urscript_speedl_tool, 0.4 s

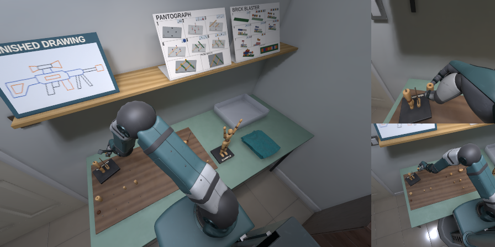R -455 707 428, -61 77 -18, -28 1 96, 5, tips 15 34 124, 15 64 125, 7 44 63. Base. Head -28 47. Camera 947, 0 73 68, 100 0 0

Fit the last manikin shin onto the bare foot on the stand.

speedl(in_tool([0.156, 0.058, 0.049, 0.07, 0.01, -0.08]), a=5)
rq_move(255)
set_thumb([0.000, 0.000, 0.000])
set_index([0.000, 0.000, 0.000])
set_middle([0.000, 0.000, 0.000])
set_base([0.000, 0.000, 0.000])
set_head([0.00, 0.00])
